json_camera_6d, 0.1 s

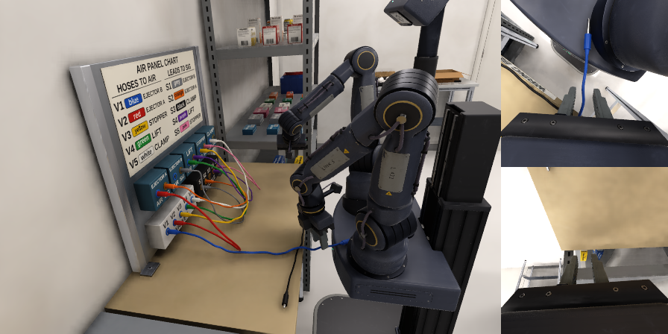R 174 -54 1250, 14 46 88, -99 1 16, 23. L 205 217 877, 27 84 47, 37 36 -86, 30. Base. Camera 1441, -7 -91 -42
{"right": {"position": [0.174, -0.054, 1.250], "rotation": [-0.061, 0.889, -0.454, -0.988, 0.011, 0.156], "gripper": 0.023}, "left": {"position": [0.205, 0.217, 0.877], "rotation": [0.888, -0.405, 0.218, 0.373, 0.360, -0.855], "gripper": 0.030}, "base": [0.000, 0.000, 0.000]}

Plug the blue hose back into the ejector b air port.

{"right": {"position": [0.173, -0.054, 1.251], "rotation": [-0.061, 0.889, -0.454, -0.988, 0.011, 0.156], "gripper": 0.023}, "left": {"position": [0.207, 0.234, 0.887], "rotation": [0.885, -0.407, 0.224, 0.381, 0.357, -0.853], "gripper": 0.030}, "base": [0.000, 0.000, 0.000]}
